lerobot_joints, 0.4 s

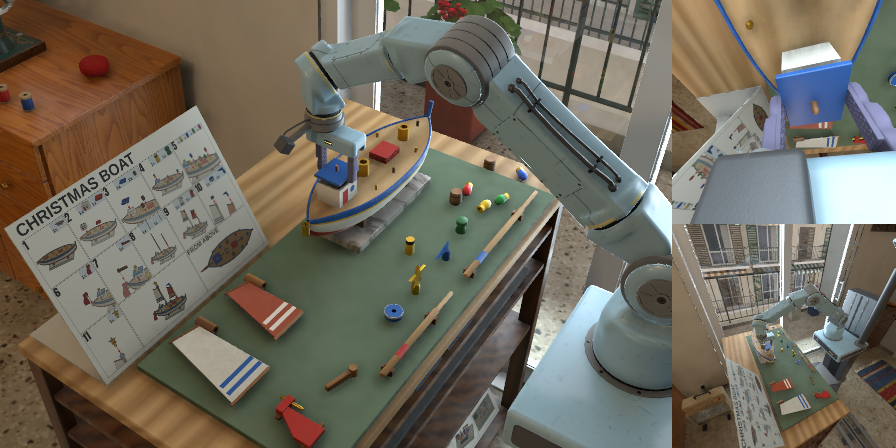R joints -7 49 -19 75 -3 69 57, 678 -32 179, 0 0 -100, -100 1 0, 55. Torso joints 574. Base. Camera -31 942 1054, 44 -62 -65, -82 -57 0
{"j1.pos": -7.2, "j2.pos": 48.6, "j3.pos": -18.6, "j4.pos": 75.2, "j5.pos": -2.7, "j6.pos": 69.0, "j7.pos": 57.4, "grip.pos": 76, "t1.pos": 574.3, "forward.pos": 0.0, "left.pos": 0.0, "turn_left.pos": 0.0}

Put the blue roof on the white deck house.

{"j1.pos": -7.3, "j2.pos": 48.6, "j3.pos": -18.6, "j4.pos": 75.7, "j5.pos": -2.5, "j6.pos": 68.4, "j7.pos": 57.6, "grip.pos": 61, "t1.pos": 574.3, "forward.pos": -0.1, "left.pos": 0.3, "turn_left.pos": 0.0}
